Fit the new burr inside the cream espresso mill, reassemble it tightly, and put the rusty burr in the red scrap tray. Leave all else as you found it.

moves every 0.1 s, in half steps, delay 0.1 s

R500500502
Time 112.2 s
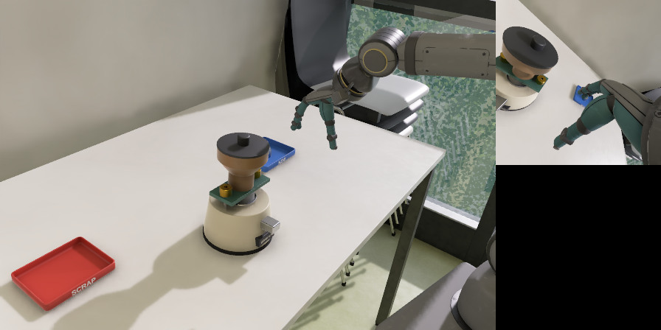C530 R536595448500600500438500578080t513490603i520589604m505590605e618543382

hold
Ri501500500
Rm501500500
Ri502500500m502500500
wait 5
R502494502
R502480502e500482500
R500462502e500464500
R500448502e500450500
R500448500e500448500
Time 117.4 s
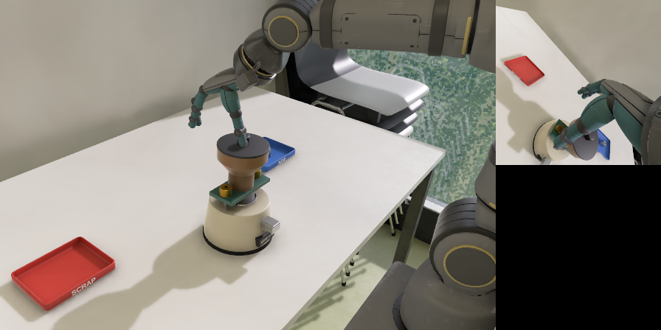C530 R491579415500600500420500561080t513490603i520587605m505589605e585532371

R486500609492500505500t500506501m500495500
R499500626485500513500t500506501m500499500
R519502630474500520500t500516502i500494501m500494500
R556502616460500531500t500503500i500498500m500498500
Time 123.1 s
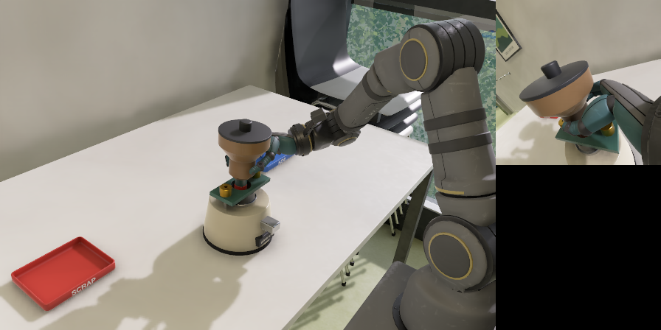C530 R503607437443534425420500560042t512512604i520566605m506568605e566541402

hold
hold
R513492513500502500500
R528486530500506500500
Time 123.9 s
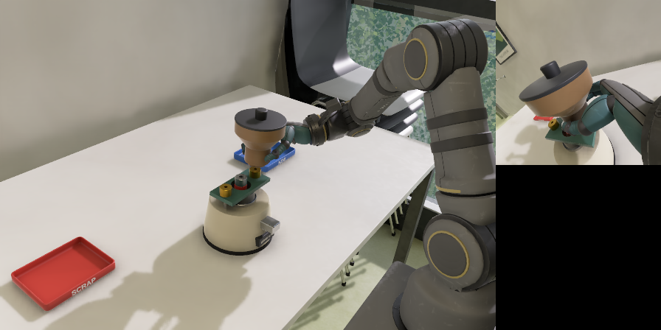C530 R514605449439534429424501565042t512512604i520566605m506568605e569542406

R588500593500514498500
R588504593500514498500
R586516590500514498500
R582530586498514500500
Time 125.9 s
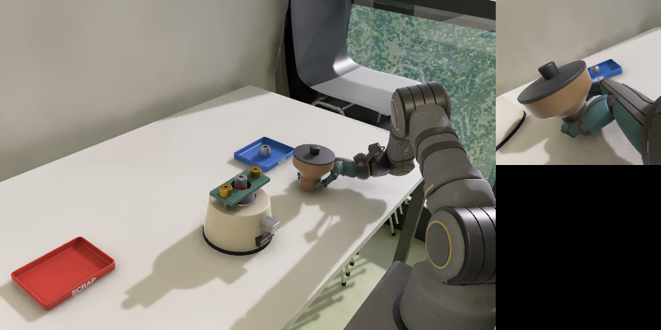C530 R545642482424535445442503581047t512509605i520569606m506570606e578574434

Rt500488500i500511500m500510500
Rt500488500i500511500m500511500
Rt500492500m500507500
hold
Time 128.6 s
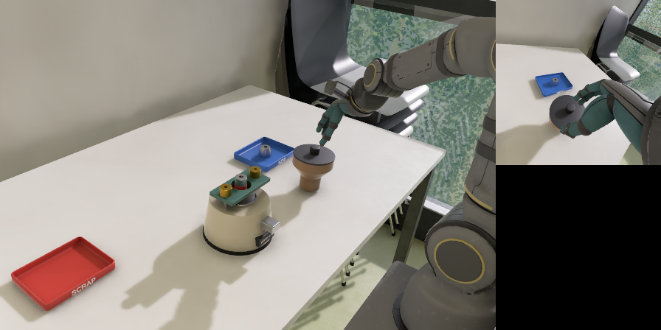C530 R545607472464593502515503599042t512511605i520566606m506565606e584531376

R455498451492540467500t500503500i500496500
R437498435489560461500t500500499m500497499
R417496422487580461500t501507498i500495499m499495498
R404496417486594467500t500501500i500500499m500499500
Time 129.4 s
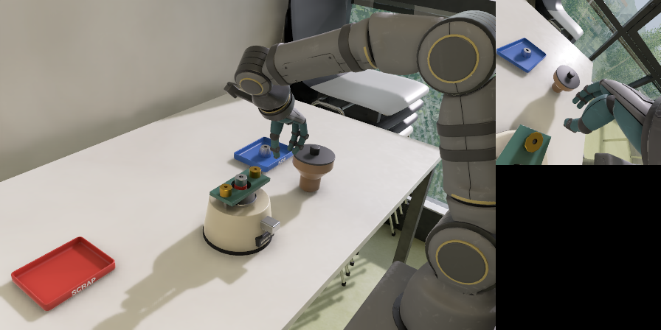C530 R521606449498600502583500556030t513518604i520561605m506561605e563536388

R410510441496596498500
R439512459496570500500
R466512477498542500500
R481508489498524502500
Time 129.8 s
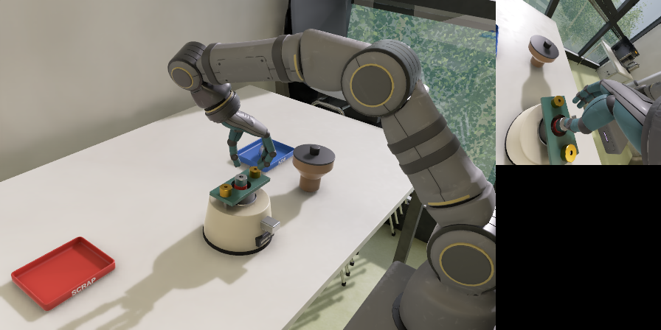C530 R504608437500600501600500495030t513518604i520561605m505561605e544550397

R490504495500512502500
R496502498500506500500
R498500500500504500500
hold
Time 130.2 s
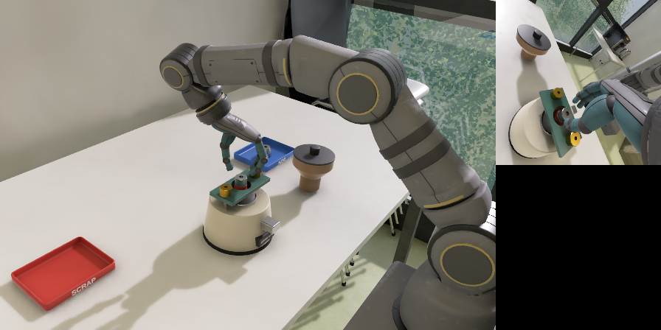C530 R502608436500600501599500487030t513518604i520561605m505561605e542551397

hold
hold
hold
R502512502
R504522504t500502500i500499500m500497500
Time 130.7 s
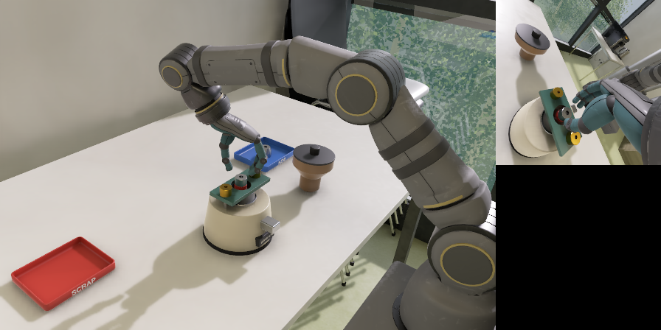C530 R502609436500600500599500487030t513518604i520561605m505561605e542552397

R504530504t500504500i500497500m500495500
R502528502
R500520500t500504500i500497500m500495500
Rt500503500i500497500m500495500
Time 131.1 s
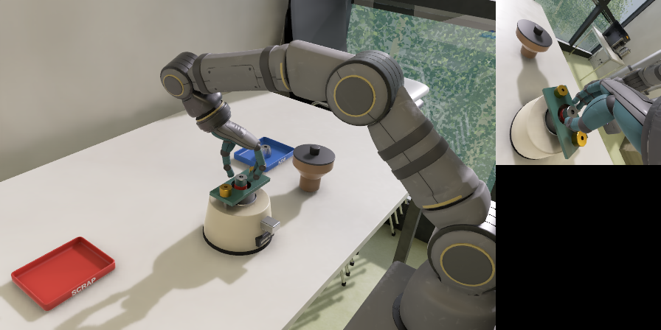C530 R502613437500600500599500487024t513521604i520559605m505557605e542552398

Rt500503500i500497500m500495500
Rt500503501i500497501m500501500
Rt500498500i500497500m500501499
R500500502500492500500i500496500
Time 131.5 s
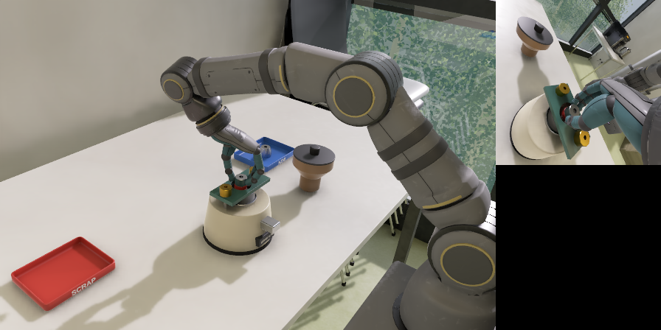C530 R502614436500600500599500487019t513523605i520556605m506555606e542552398

R502500502500456500500t500502500i500499500m500499500
R502498502500412500500t501512498i499496499m500495499e532460472
R502498500500382500500t502520494i499492497m499491497
R502498502500372500500t502523492i499491497m499490496
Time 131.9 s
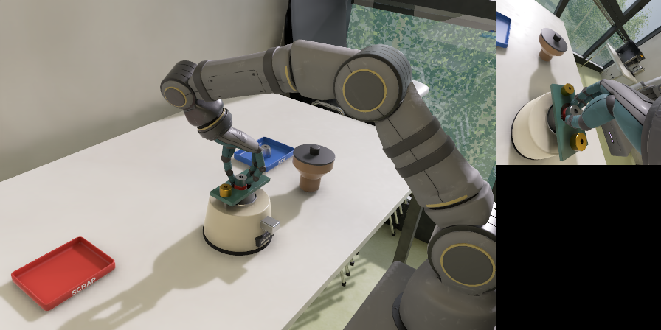C530 R502614437500600500596500528016t514525605i520554605m505554605e546547394

R502498502500370500500t501524490i499490496m499489495
R504498502500368500500t501526489i498489496m500488495
R504498502500368500500t501528487i498488495m500487494
R504496504500368500500i498488496
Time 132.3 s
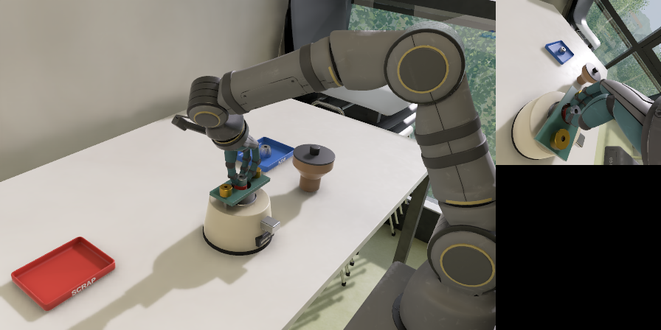C530 R502614437499600500546501589014t515526604i519552604m505553605e560537385

R504498504500368500500
R504498504500372500500
R504498504500388500500
R502498504500404500500
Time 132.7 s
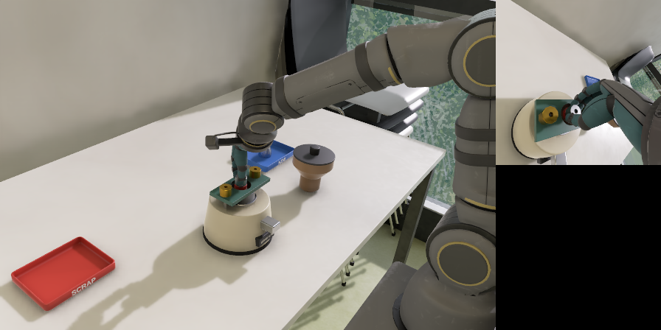C530 R502614436500600499470501596014t515526604i520553605m505553605e574532378

R502498506500416500500t499527488
R502498506500422502500
R502498506500428502500
R501498508500432502500
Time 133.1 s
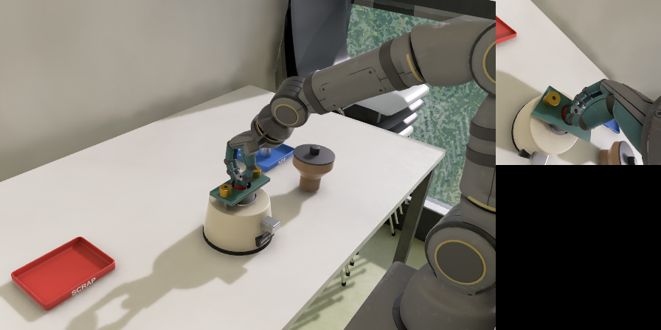C530 R502614436501600499432501573014t514526604i520553605m505554605e577532377

R499498508500434500500
R499498508500424500500
R499498508500410502500
R497498508500396504500
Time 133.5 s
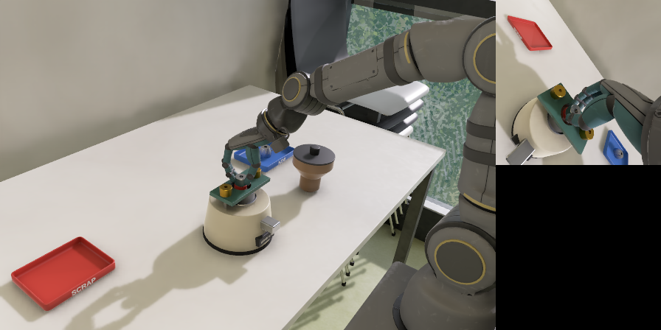C530 R502614436502600500405502530014t514526604i520553605m505554605e575532380

R497496508498384504500
R496496506498376502500
R496498506498370502500
R496498506498368502500
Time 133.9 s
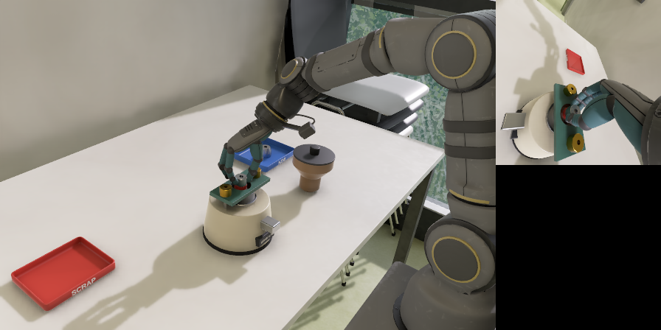C530 R503614436501600500405501468014t514526604i520552605m505553605e570535389

R494498504498368502500t498528488
R494498504498370502500
R494496502498370502500
R494498502500368500500
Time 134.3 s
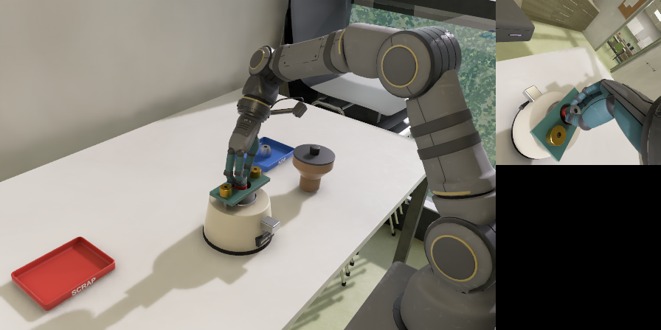C530 R503614437500600500467500406014t514526604i520553605m505553605e557546405

R496498500500368500500
R496498500500380500500
R496498500498408500500
R496496500498442500500t498517494i499493498m500492497
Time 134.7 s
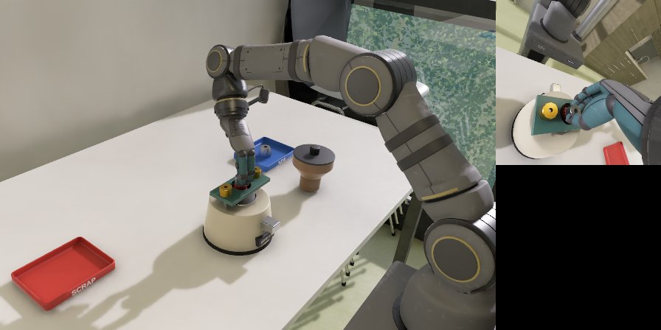C530 R503614437500600501533501405014t513526604i520553605m505554605e549554409

R496494498498476500500t500503500i500499500m500498500
R496494498500516500500t500499500i500501500m500501500
R496492498500564500500t500499500i500501500
R498492500500604500500t500499499i500502499m500502499
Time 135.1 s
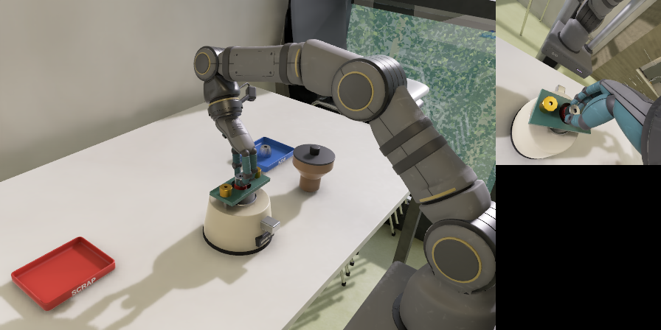C530 R502614437500600501536500407019t514524605i520555605m506555605e548555409

R500492500500624500500t500498499i499502499m500502499
R502494502500630500500t500493500i499506500m500506500
R502496502500630500500t499493500m500504501
R502498502500630502500t499495500i500503501
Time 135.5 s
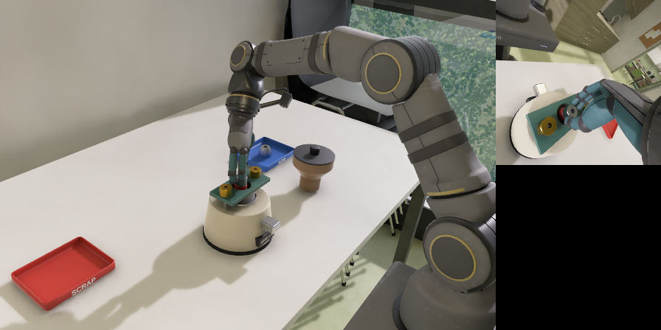C530 R502613437501600501460501408028t513518604i520560605m506560605e558545405

R502498502500630502500t499499500m500501500
R502498502500630500500
R502500502500630500500t500501500
R502500500500628500500t500501500
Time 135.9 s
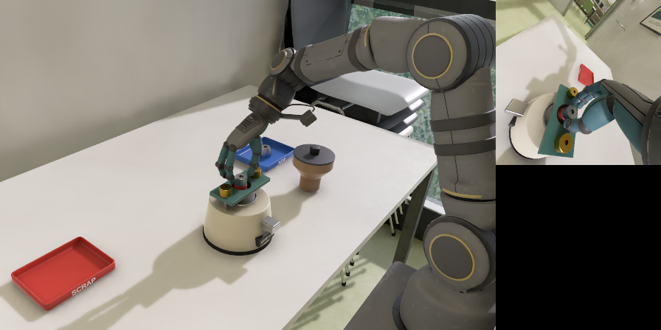C530 R502613437501600500406501465030t513517604i520560606m506561605e569536391

R500500500500624500500
R502500500500618500500
R500500502502602500500
R500498502502586502500
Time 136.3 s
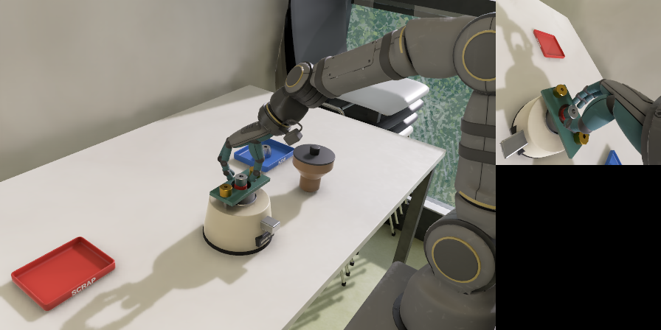C530 R503613437501600499407502537030t513518604i520560606m506561605e576532379

R498498502502574502500
R498498502500572502500
R496498502500572500500
R498500502500574500500
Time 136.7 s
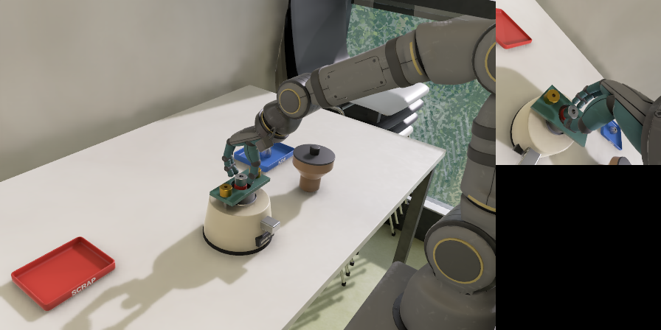C530 R502613436500600499428501569030t513518604i520560606m506561605e578532376

R500500504502578500500
R500498504502594500500
R500498504502612500500
R498496504502626500500
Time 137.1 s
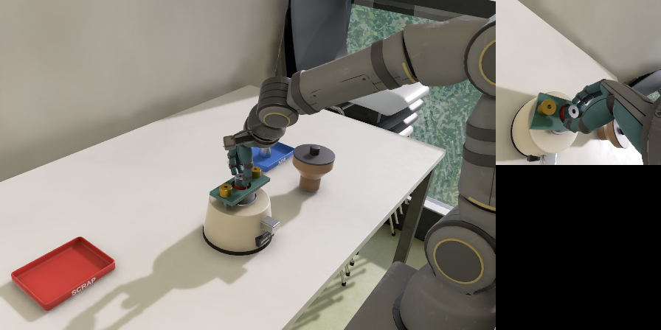C530 R502613436501600499471501596030t513518604i520560606m506561605e575532377

R500498504502630500500
R500500502502630500500
R502500502502630500500
R502502500502632498500
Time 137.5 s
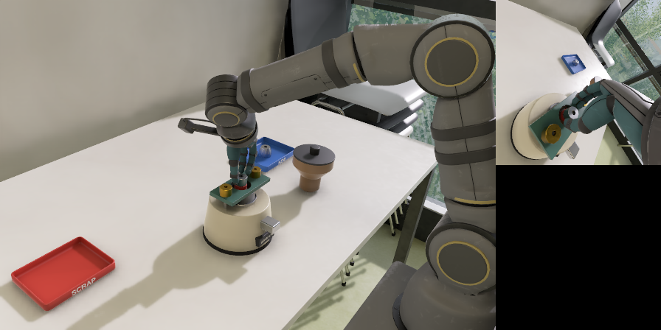C530 R502613437499600500548501588030t513518604i520560606m506561605e562536386

R502502500500632498500
R502504500500630498500
R502504502500626500500t500502500i500497500m500498500
R500504502500598500500t500505500i500494500m500495500
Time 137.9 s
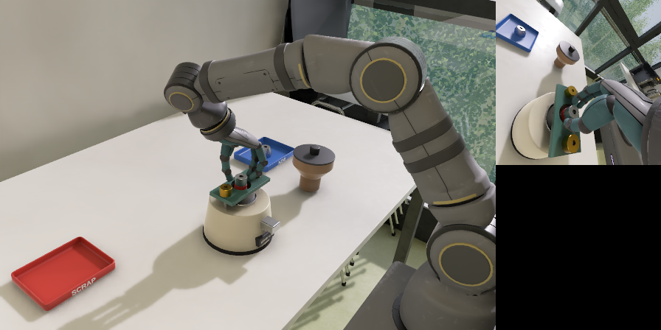C530 R502613437500600500597500526030t513518604i520560606m506561605e548546394

R500504502500566500500
R500502500500532500500t500505500i500494500m500495500
Rt500504500i500499500m500495500
Rt500504500m499500500
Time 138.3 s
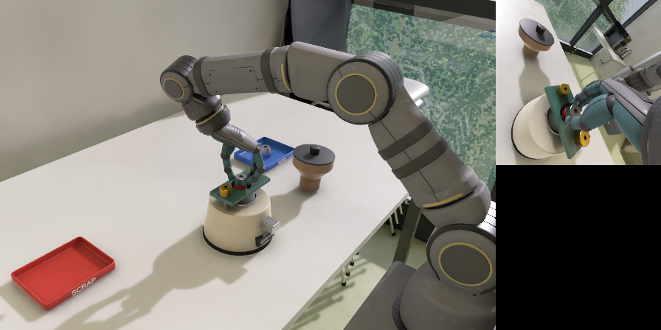C530 R502614437500600500599500486019t513523605i520555606m506556605e542553399

Rt500503499i500496499m500498499
Rt501513496i499490497m500494497
R502500500500496500500t502521492i498485495m500489495
R502500502500460500500
R500500502500416500500i498487496m499490497
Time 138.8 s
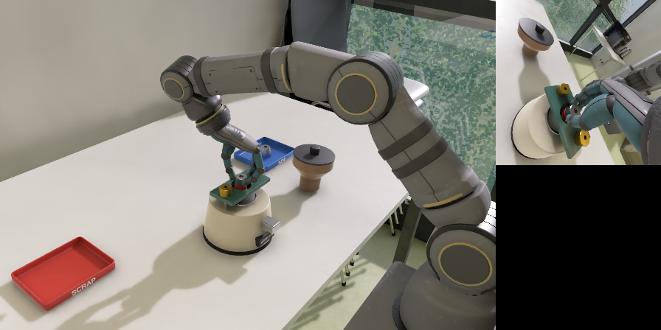C530 R502614437500600500600500493016t513525604i520553605m506554604e543552399

R500498502500384500500t501519493i498488496m499491497
R500498500500372500500
R500498500500370500500
R502498500500368500500
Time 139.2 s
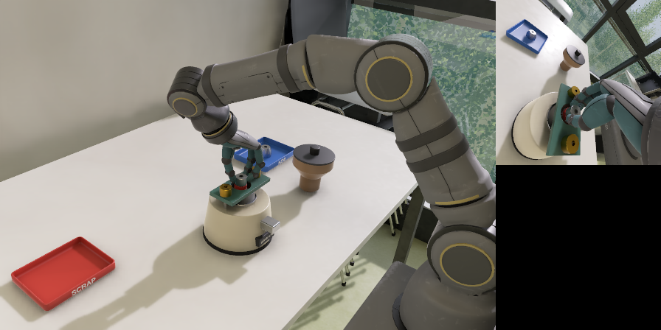C530 R502614437499600500584500554015t513525604i520552605m505554605e549545393

R502498500500368500500t501518494i499490497m500492497
R502498500500370500500
R502498502500370500500i499491497
R502500502500372500500
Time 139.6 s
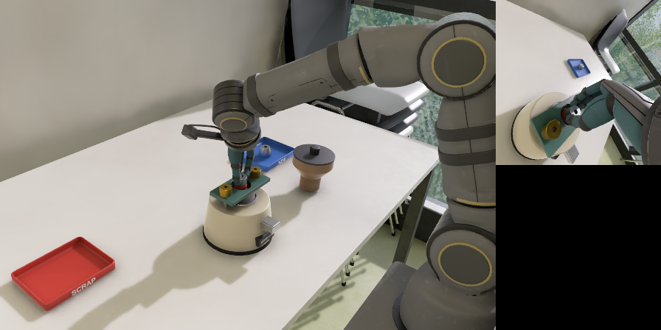C530 R502614437500600500519500598015t513525604i521552605m505553605e564535384

R502500502500386500500
R502500502500402500500
R502500502498414500500
R502500504498422502500
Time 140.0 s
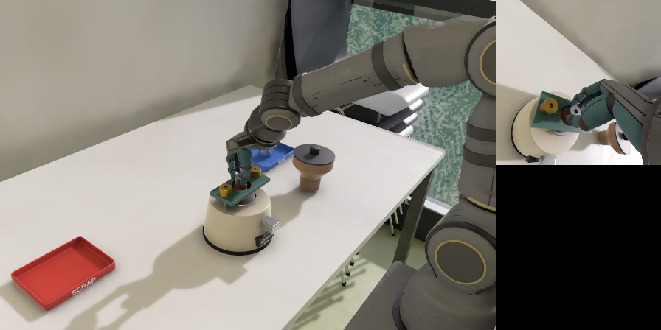C530 R502614436501600500452500588015t513525604i521552605m505554605e575532377

R502500504500428502500
R502500506500430502500
R502500506500430500500
R500500506498422500500
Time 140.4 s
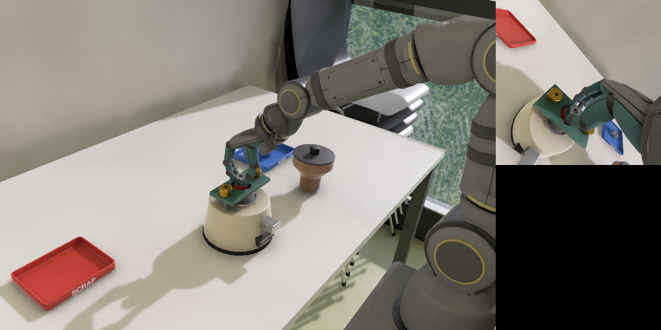C530 R502614436501600500418501557015t513525604i521552605m505554605e578532377

R500498506498412502500
R498498506498400502500
R498498506498386504500
R498498506496376502500
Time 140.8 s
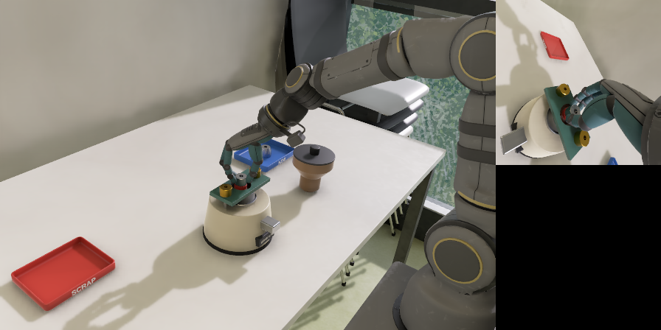C530 R502614436501600501400501506015t514525604i521552605m505554605e574533382

R498498506496370502500
R498498504496368502500
R498498504498368502500
R496498504498370500500
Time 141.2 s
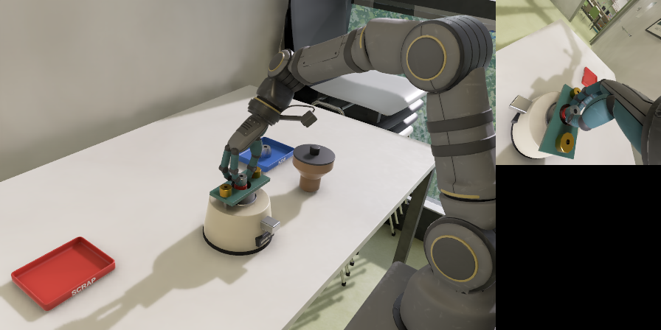C530 R503614437500600501433501426015t514525604i521552605m505553605e562541399

R496498504498370500500
R496498502498370500500
R498498502498368500500
R496498502498380498500
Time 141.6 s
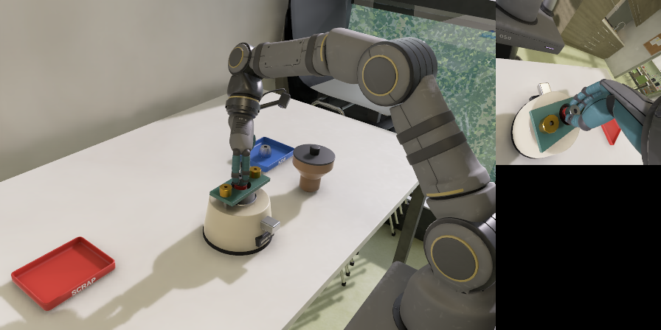C530 R503614437499600501507501400015t514525604i521553605m505554605e552551408

R496498502498406498500t499517494i497489497m500493497
R498498502498442498500t499510497i498494498m500495498
R498496500498478500500t500502500i500499500m500499500
R498494500500518500500t500499500i501500500m500501500
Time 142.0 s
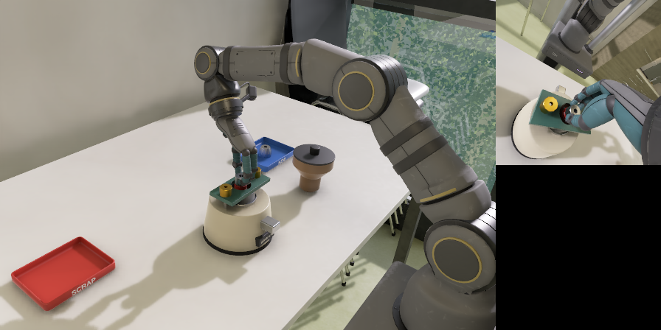C530 R502614437500600500548500412016t514525604i520554606m505555605e547556409

R498494500500564500500t500498500i501501500
R500494500500602500500t500498499i500501499m500502499
R500494500498624500500t500498500i500502500m500502500
R500494502498630500500t499495500i499507499m500506500
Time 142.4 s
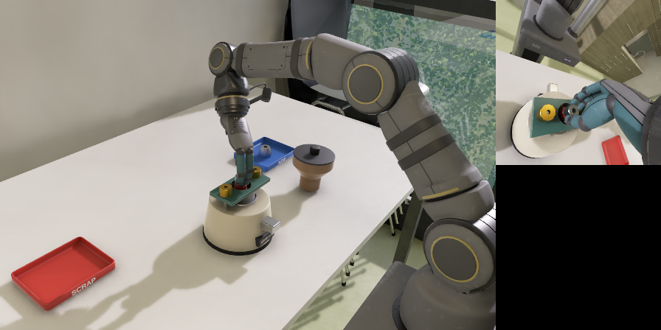C530 R502613437500600501509501400020t514523604i521555606m505556605e550553409

R500496502498632500500m500504500
R500496500500630500500i499504499m500503500
R502498500500630500500t499498500i499501500
R502498500500630500500
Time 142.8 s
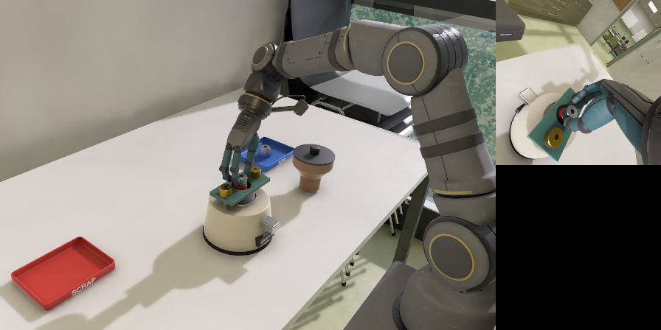C530 R502612437501600500427501431029t513518604i520561605m505561605e564540399

R502500502500630500500
R500500502500628500500
R500500500502624500500
R502500502502618500500
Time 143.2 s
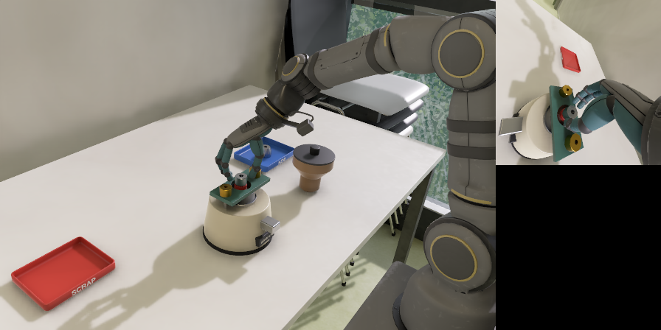C530 R502612437501600499400501494030t513518604i520561605m505561605e571534388

R502500502502602500500
R500498502502584502500
R496498502500574502500
R496498500500572502500
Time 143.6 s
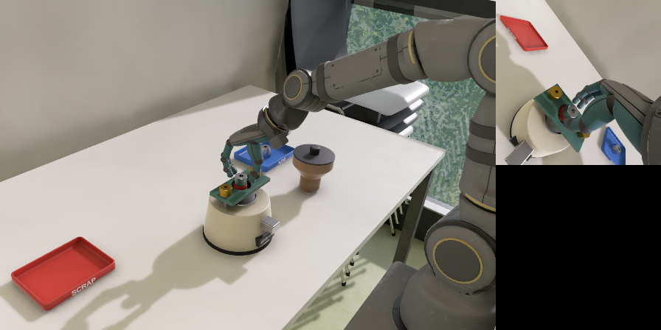C530 R503612437501600500418501557030t513518604i520561605m505561605e578532377

R498498502500574500500
R500500502500574500500
R500500504502578500500
R500498504502592500500
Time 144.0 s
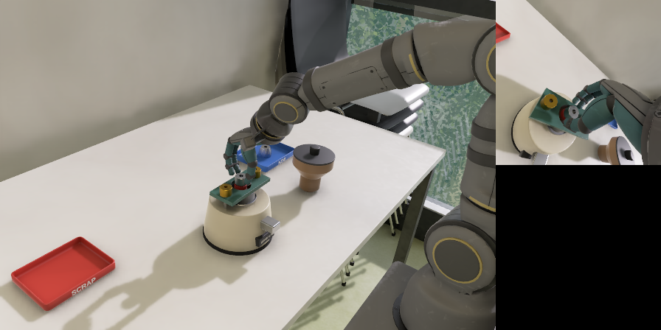C530 R502613436500600499451501587030t513518604i520561605m505561605e577532376

R500498504502612500500
R500498506502626500500
R498498504502632500500
R500498502502632500500
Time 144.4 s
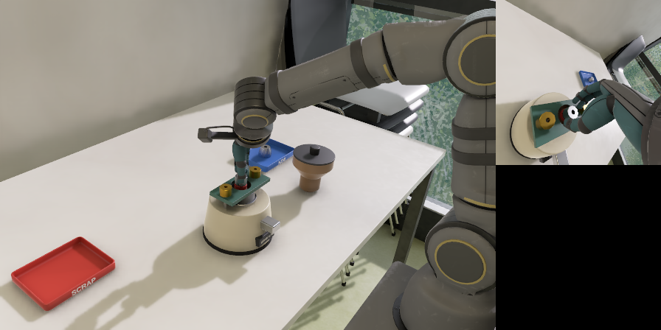C530 R502612437500600499510501599030t513518604i520561605m505561605e570533381

R500500500502630500500
R502502500500630498500
R502504500500630498500
R502504500500630498500
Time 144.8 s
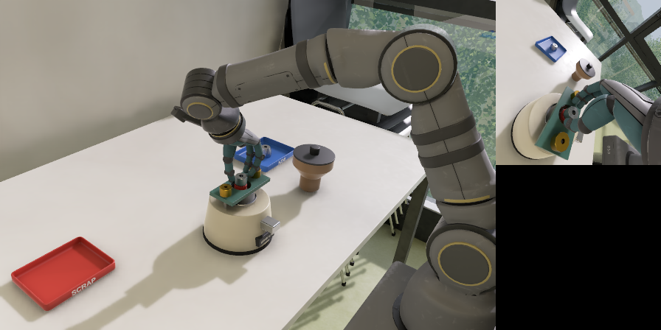C530 R502612437499600500579501562030t513518604i520561605m505561605e555540390

R502504500500626498500t500502500i500499500m500498500
R500504502500600500500t500505500i500496500m500496500
R500504502500566500500m500496500
R500502502500532500500t500504500i500496500m500496500
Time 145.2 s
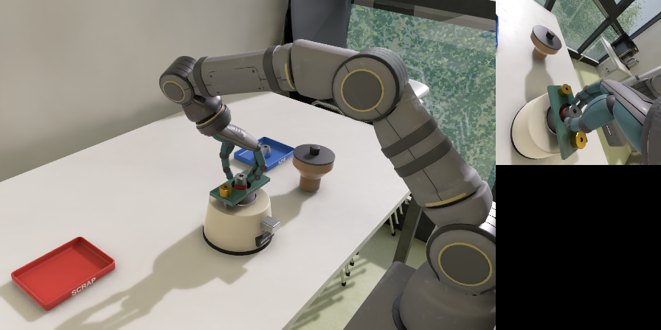C530 R502613437500600500600500495025t513521604i520559605m505558605e544551398

Rt500504500i500496500m500496500
R502500500i500496500m500496500
Rt500503500i500495500m500501500
Ri500499499m500499499
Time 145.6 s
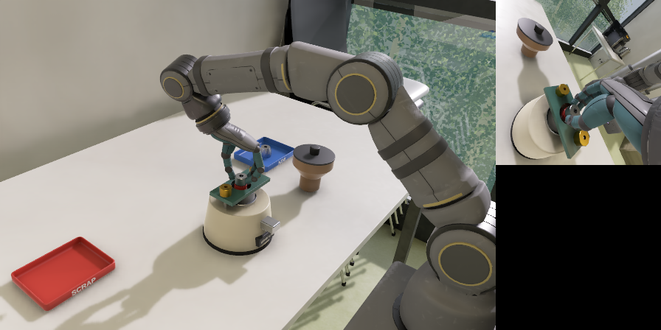C530 R502613437500600500599500486019t513524605i520555605m505555605e542553400

R500500502500496500500t501510497i499496499m500496498
R500500502500460500500t501513496i499495498m500493498
R500500502500416500500m500494498
R502498502500384500500i499493498m500494498e547444459
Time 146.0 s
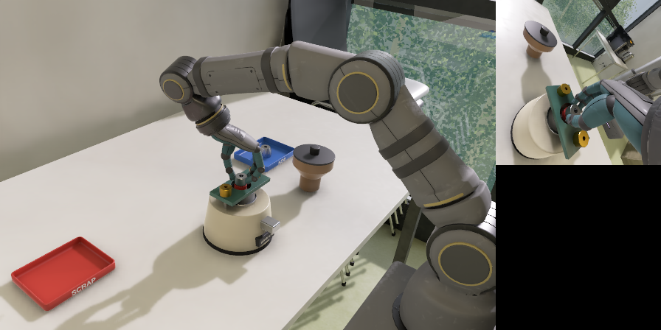C530 R502614437500600500600500507016t513525604i520555605m505555605e544550397

R502498502500372500500
R502498502500370500500t501513496m500493498
R500498502500368500500t501516495i499493498
R500498502500370500500t501518494i499493498m500493498
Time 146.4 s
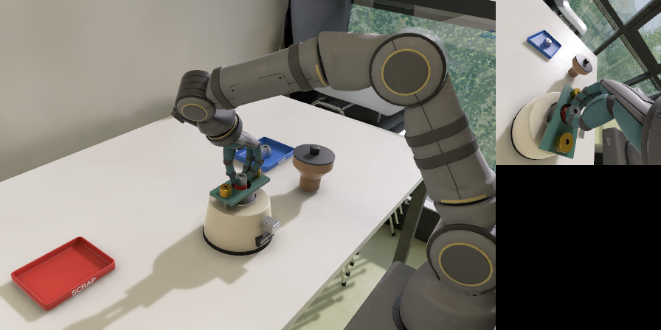C530 R502614437500600500572500570016t513525604i520554605m505554605e552542391

R500498502500370500500
R500498502500370500500i499493498m500493497
R502498502498372500500
R502500502498384500500
